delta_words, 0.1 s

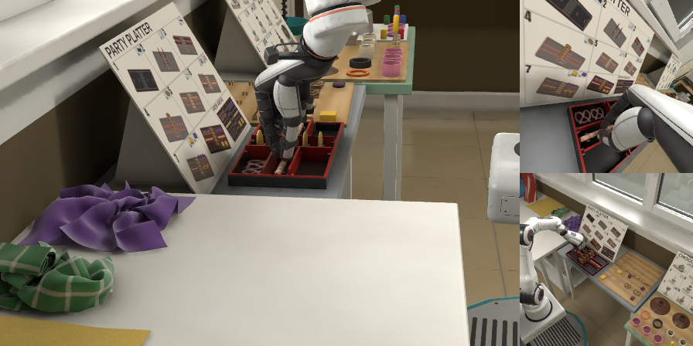R 21 485 1399, 0 100 1, -53 -1 85, 0, tips 22 54 177, 23 79 178, 9 61 106, -14 57 94, -30 56 85. Base. Camera 1266, -1 35 94, 100 4 0

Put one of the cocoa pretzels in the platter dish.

R up 6 away 1 tipaway 0t500498500i500502500m500500500r500500500l500500499 B500500500
